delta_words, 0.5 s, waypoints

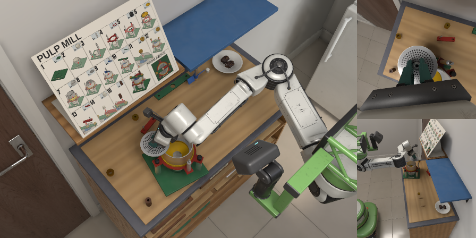R -83 1137 615, -41 90 13, 31 0 95, 19. Base. Camera 1359, 0 85 53, 100 0 0

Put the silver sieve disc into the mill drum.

R right 80 down 9 away 10 tipaway 0 close 19 B500500500
